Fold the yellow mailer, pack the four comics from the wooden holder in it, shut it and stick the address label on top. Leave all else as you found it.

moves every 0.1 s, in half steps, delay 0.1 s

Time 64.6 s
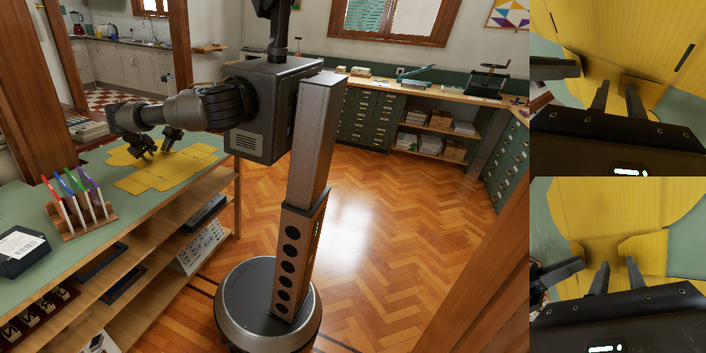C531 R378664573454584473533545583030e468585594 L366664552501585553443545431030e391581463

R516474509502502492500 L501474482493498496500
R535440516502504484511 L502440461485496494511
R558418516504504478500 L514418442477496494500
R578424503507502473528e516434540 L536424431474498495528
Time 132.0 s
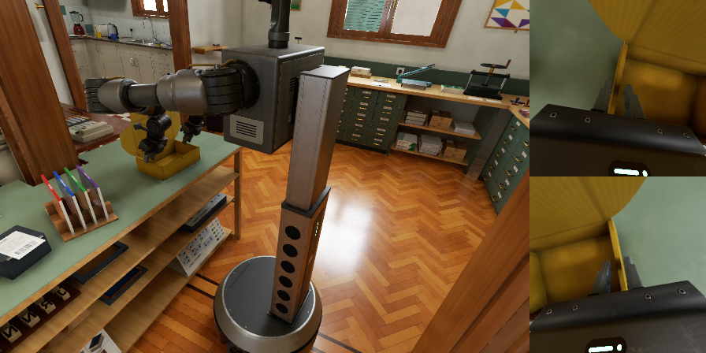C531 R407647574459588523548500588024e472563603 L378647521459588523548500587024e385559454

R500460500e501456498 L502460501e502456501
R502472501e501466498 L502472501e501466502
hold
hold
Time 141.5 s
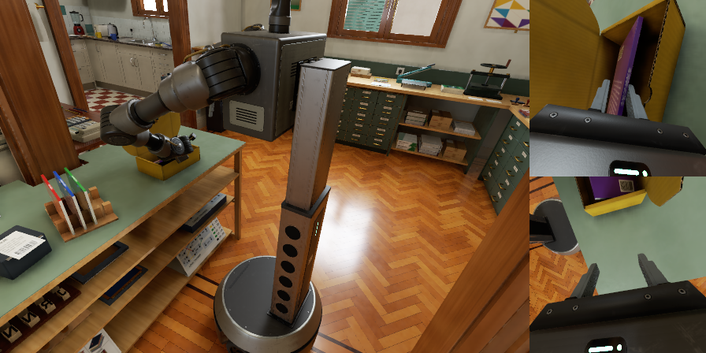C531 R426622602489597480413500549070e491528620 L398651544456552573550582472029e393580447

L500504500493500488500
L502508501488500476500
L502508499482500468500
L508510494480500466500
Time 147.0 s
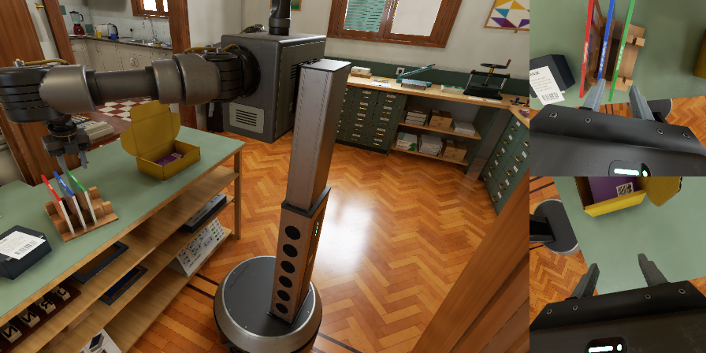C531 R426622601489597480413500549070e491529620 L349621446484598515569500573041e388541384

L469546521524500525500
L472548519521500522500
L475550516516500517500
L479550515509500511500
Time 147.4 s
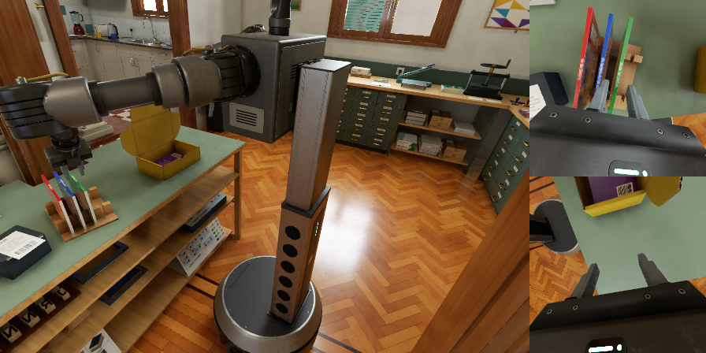C531 R426622601489597480413500549070e491529620 L344630450471592527569500573032e392548379

L483552516
L489542511
L496526507
hold
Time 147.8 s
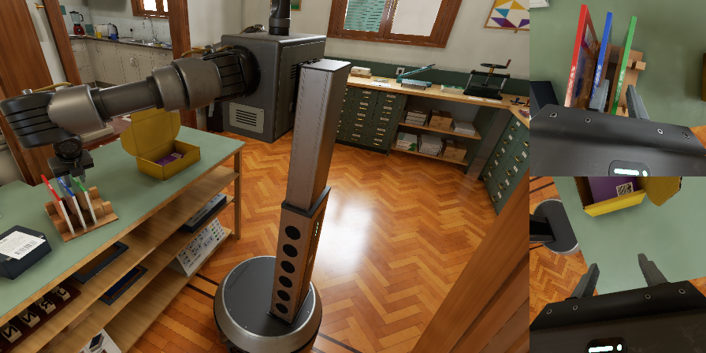C531 R426622602489597480413500549070e491529620 L342638452469591529569500573032e391552381

L502500501
L502498499500500500468
hold
L500500500
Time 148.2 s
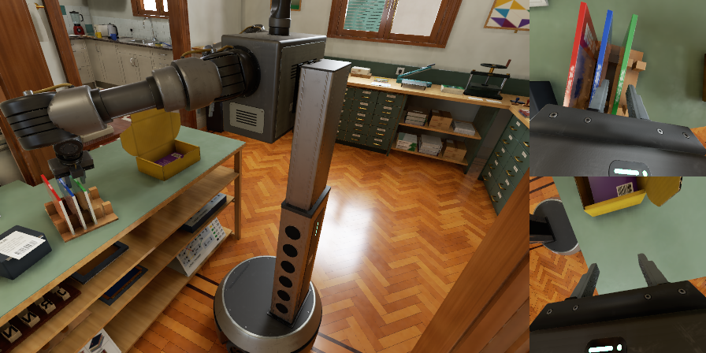C531 R427622601489597480413500549070e491529620 L342638452469591529569500573018e391552381

hold
hold
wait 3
L501452502499502502500
L506406508501506504500e500452485
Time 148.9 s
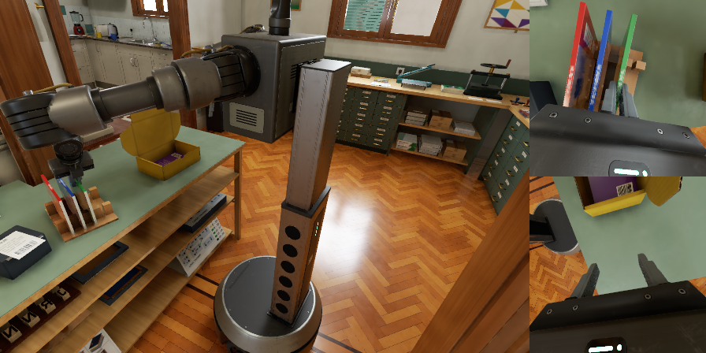C531 R426622601489597480413500549070e491529620 L342638452469591529569500573008e391552381

L521378522499514512500e501442480
L544396535497522518500
L568430560497534526500
L583466575496538530500
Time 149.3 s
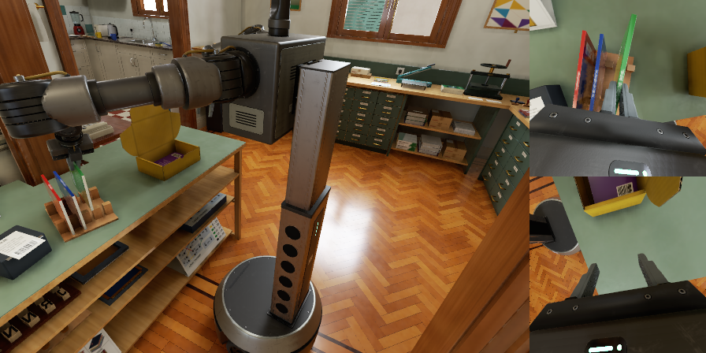C531 R427622601489597480413500549070e491529620 L347619456465588531575507565008e392543378

L595498584495542532500
L600510588495542532500
L604516589495542532500
L603514591495542532500
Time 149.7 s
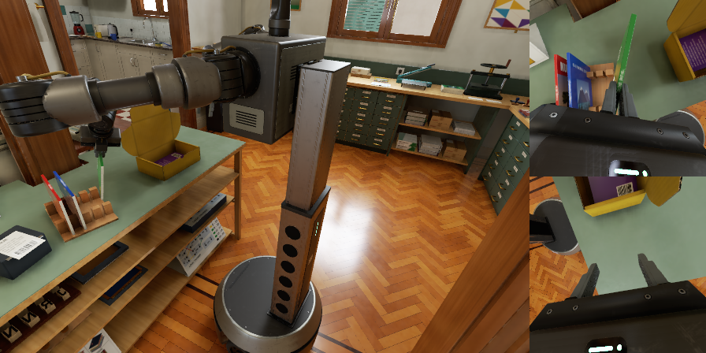C531 R426622601489597480413500549070e491529620 L364618472456581539586526543008e388548385

L600512594495542532500e473540582
L593512600495542532500e476544595
L582514610495542532500e480552600
L571516617495542532500e491566599
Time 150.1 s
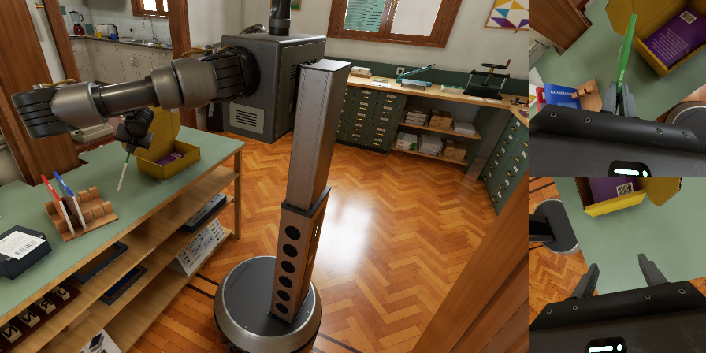C531 R426622601489597480413500549070e491529620 L382620490452573549587546518008e384557402

L561514623495542532500e503572588
L558512626497542532500e513574574
L558512626497542532500
L558512626497542534500e518556578
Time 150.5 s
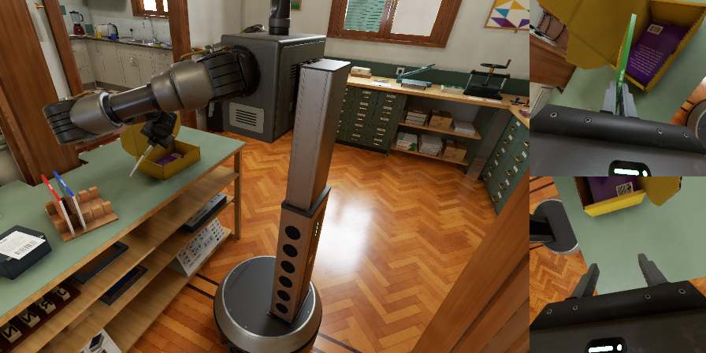C531 R426622602489597480413500549070e491529620 L394623513452565560577563493008e385570418

L558510626497542534500e513530597
L552508620497540532500e507504608
L539504592498530522500e505494586
L521500551498518514500e503492551
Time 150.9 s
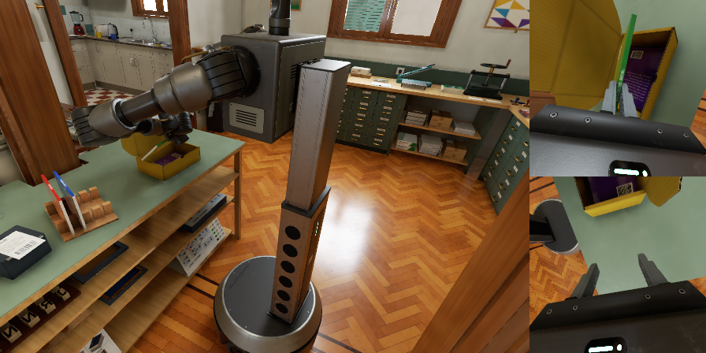C531 R426622601489597480413500549070e491529620 L405626536457557570558577473008e387574437

hold
L499498502
L499498498
hold
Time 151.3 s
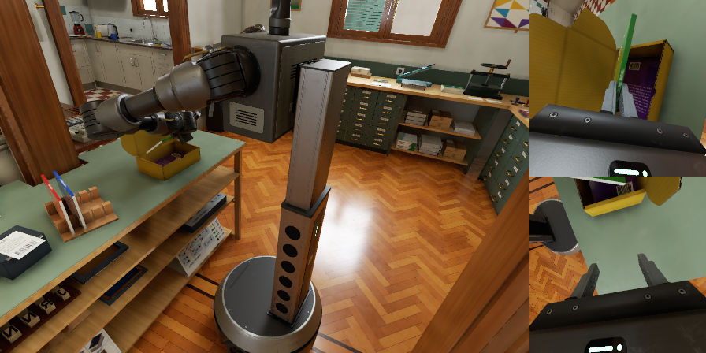C531 R426622601489597480413500549070e491529620 L406626540458556572554579470008e387573439

hold
hold
L500498500
L500496500
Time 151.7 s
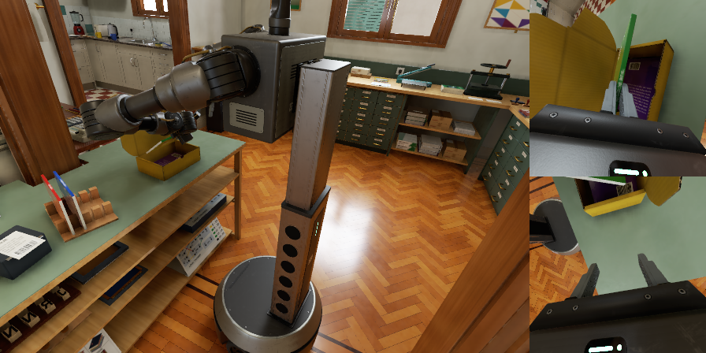C531 R426622602489597480413500549070e491529620 L406626540458556572554579470008e387573439

hold
hold
hold
L488536507503500505500
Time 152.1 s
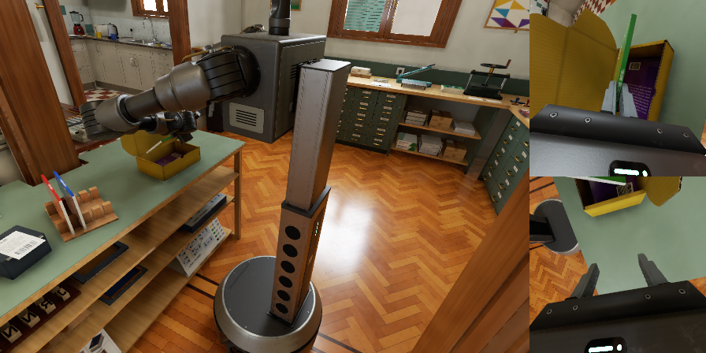C531 R426622601489597480413500549070e491529620 L406626540458556572554579470008e387573439

L473574513506500510500
L465596515507500512500e523532537
L467590516507498512500e528540535
L474576511506498510500e526538526
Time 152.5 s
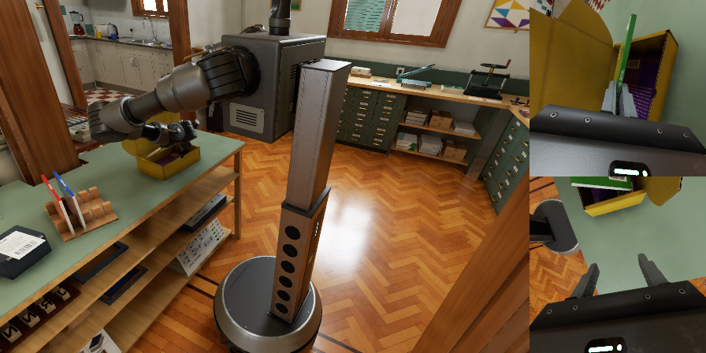C531 R426622601489597480413500549070e491529620 L402639542456552573550582472008e391578444

L484564506503500505521e522536517
L491538504
hold
L498504499
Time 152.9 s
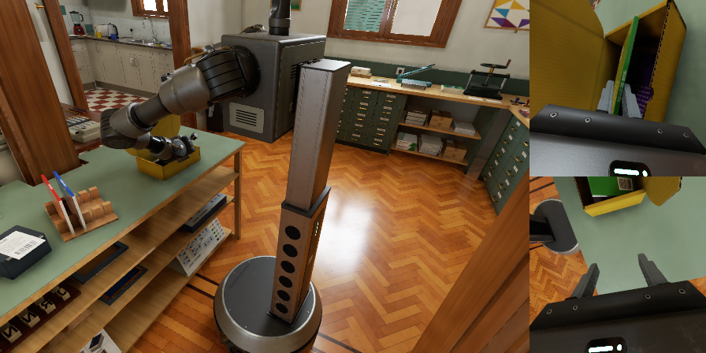C531 R426622601489597480413500549070e491529620 L399649544454549574548584474029e394583446

L499502498500500500503
L500506500494500490500
L502508501487500478500
L504508499482500468500
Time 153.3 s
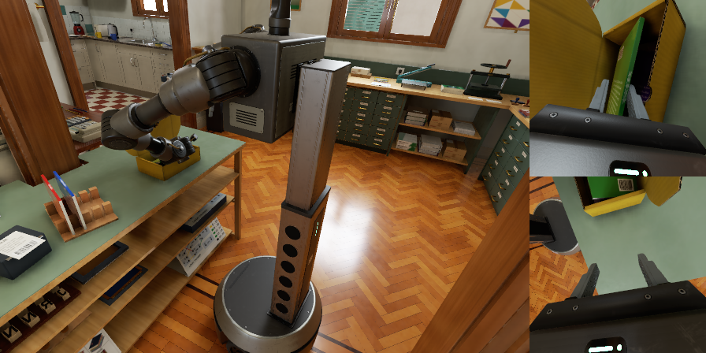C531 R426622601489597480413500549070e491529620 L399650544456552573550582472032e393582445

L507510496481500464500
L506510493479500463500
L506510493479500463500
L505510495479500465500e493478519
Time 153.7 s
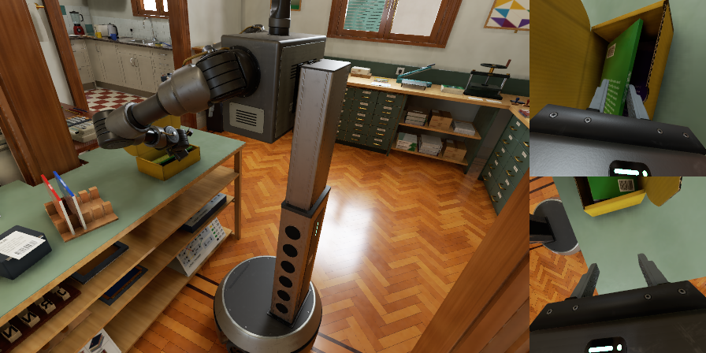C531 R426622601489597480413500549070e491529620 L400652543469569566567565464032e391580442

L507510496479500465500
L507510496479500465500
L507510496479500463500
L507512496479500463500
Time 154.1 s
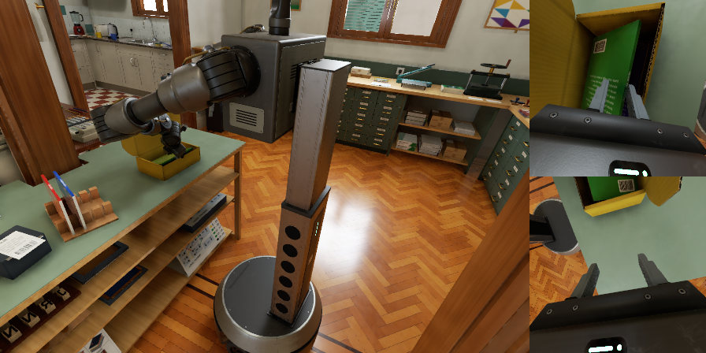C531 R426622601489597480413500549070e491529620 L401654543486582556579543457032e391577447

L507512496480500466500
L505510497486500475500
hold
hold
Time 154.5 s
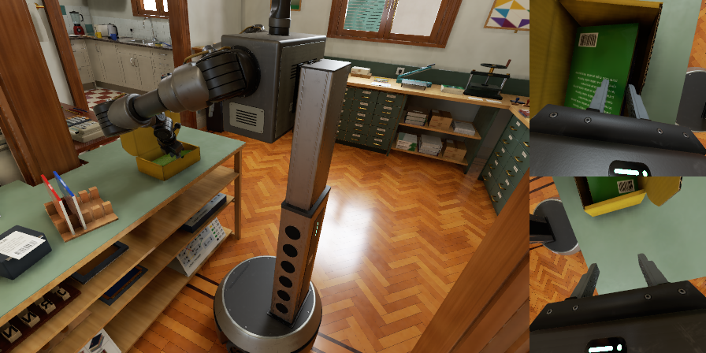C531 R426622602489597480413500549070e491529620 L402656542503588547586521453032e391575451

L500498500
hold
L502484499498496499500
L508444494497486497500
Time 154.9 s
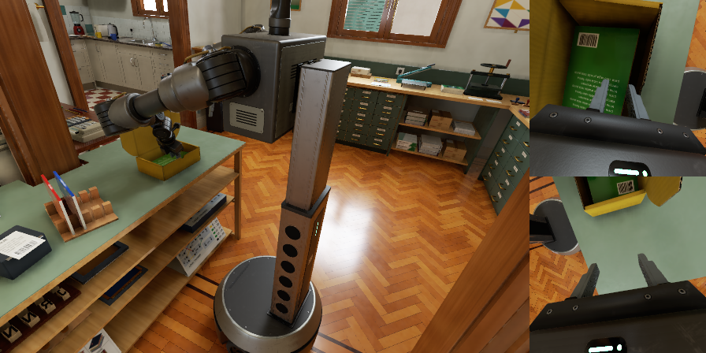C531 R426622601489597480413500549070e491529620 L402656542503589546586521454032e391575451

L510410486495474495500e478452496
L506398472493468494500
L491412456493466494503
L469434433494466492500
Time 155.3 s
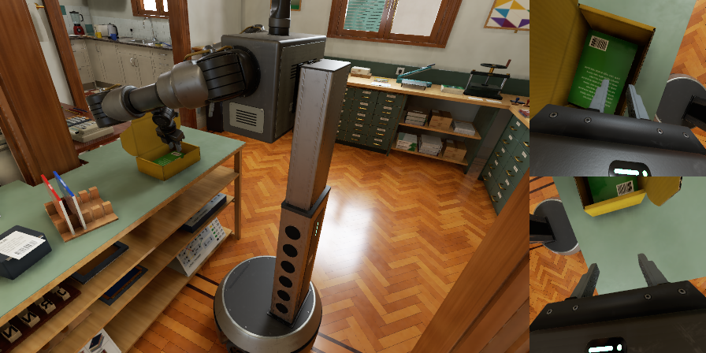C531 R427622601489597480413500549070e491529620 L403639537498590543594517470032e387566449

L451454416494466492504
L438466402492466492500
L437472397491466493500e479466417
L437472397493466494500e484466417
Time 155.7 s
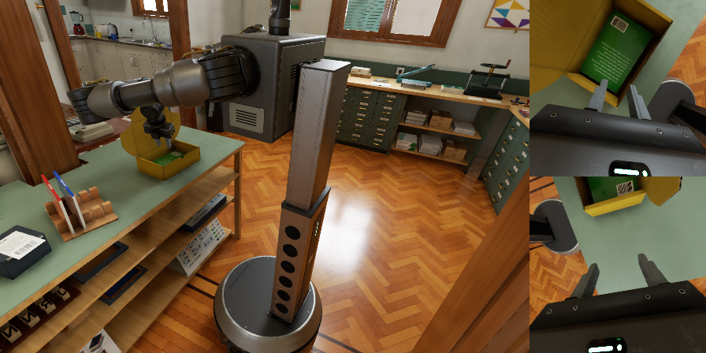C531 R426622601489597480413500549070e491529620 L393631521493592539599511490036e382560435

L437472397493466494504e487464413
L437472397494466492500
L435472397494466492500
L437472397494466492500
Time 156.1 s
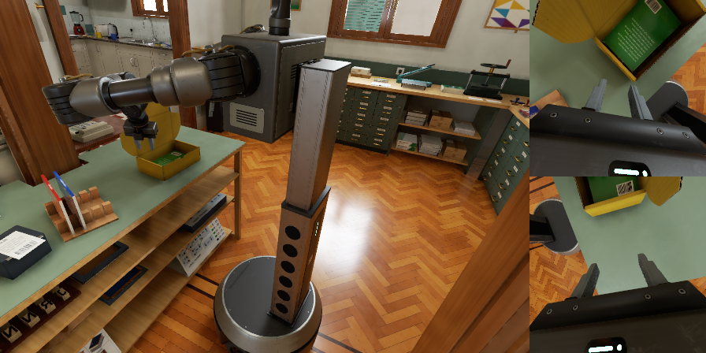C531 R427622601489597480413500549070e491529620 L381626502489594534599507512040e381554419

L437472397491466493503e502462424
L437470399491466493500e504448426
L439474398493468494500e509452432
L440478396494466492500
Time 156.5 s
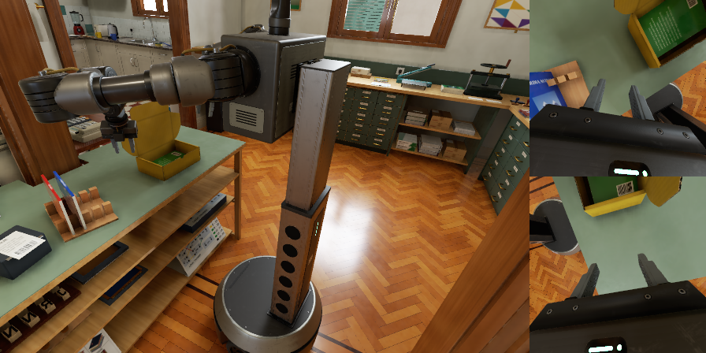C531 R426622601489597480413500549070e491529620 L369621483487595527594504533043e382546404

L440486394494466492500
L438492394494466492500
L440496394493466494500e518476441
L443498393493466494500e516472450
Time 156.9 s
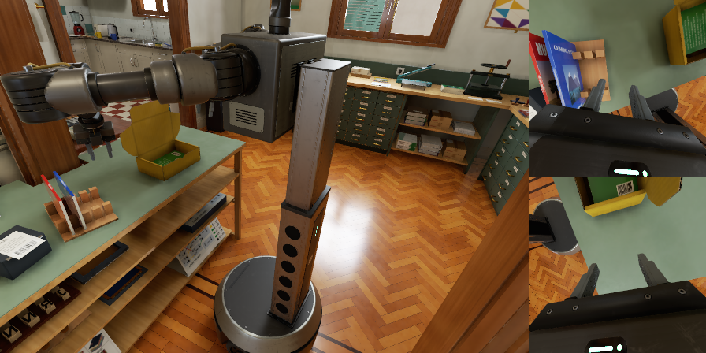C531 R426622601489597480413500549070e491529620 L358619463487597520585500553043e385543392

L443498393493466494500e517476453
L443500391493468494500e518488457
L450500405493472494500e515492469
L464502434495480496500
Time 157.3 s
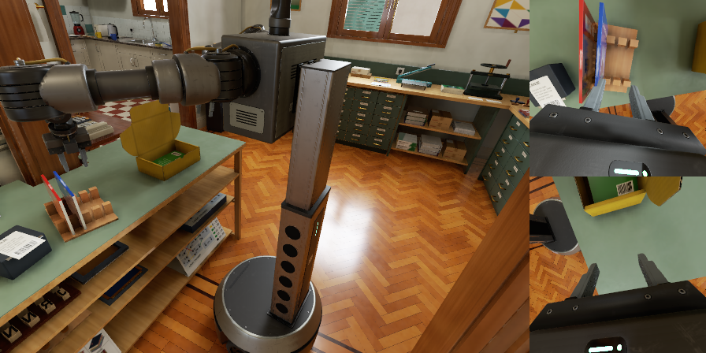C531 R427622601489597480413500549070e491529620 L348619443487598514572500570043e388539384

L482500468
L494500490498496499500
hold
hold
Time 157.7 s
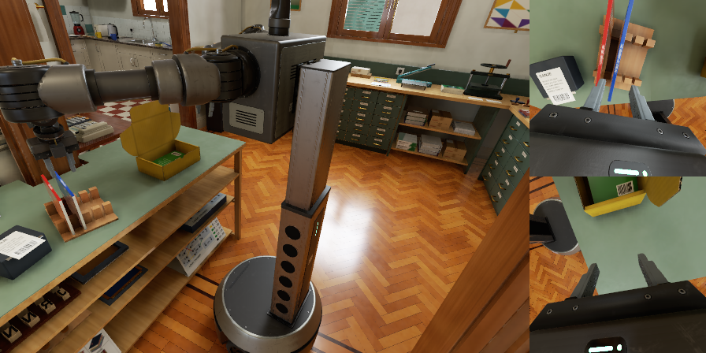C531 R426622601489597480413500549070e491529620 L345619439488599512568500573043e389539383

hold
L500500500
hold
L495506503503500505495
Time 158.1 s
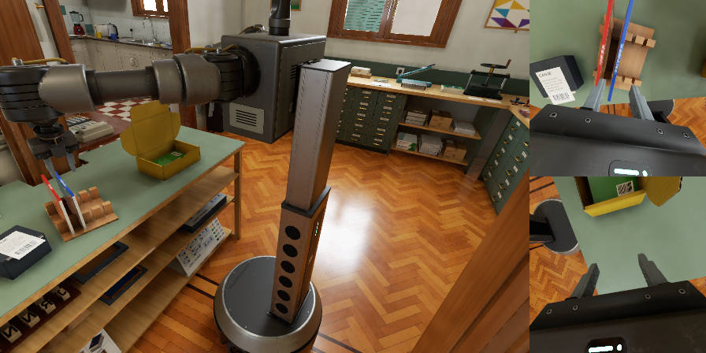C531 R426622601489597480413500549070e491529620 L345619439488599512568500573043e389539383

L485522510513500514500
L475538516519500520489
L470548519525502523500
L468548518523502523500
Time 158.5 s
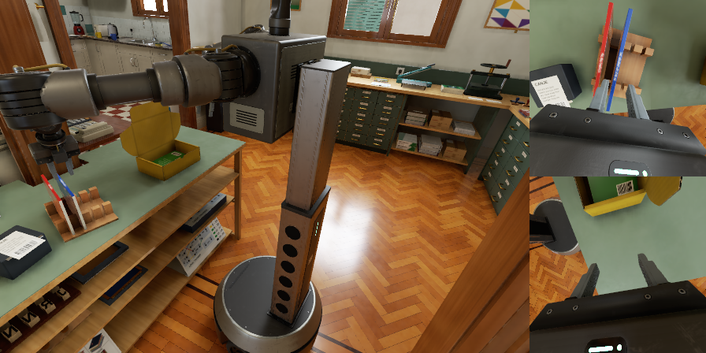C531 R427622601489597480413500549070e491529620 L341625441478595521569500573032e391543379

L473550515517500519500
L477548516511500513500
L483550516
L488544513
